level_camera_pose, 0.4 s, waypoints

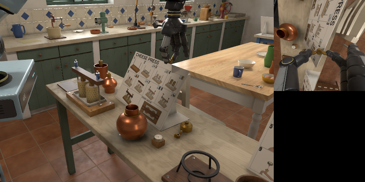R 159 273 976, 0 100 0, 63 0 78, 43, tips 0 -35 176, 30 101 174, 0 31 178, -30 98 175. Camera 580, 0 42 91, 100 0 0
R540568494500600500563500578043t500500500i500500500m500500500r500500500

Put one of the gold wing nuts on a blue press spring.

R505571509499600500565500576028t500510497i500506496m500485495
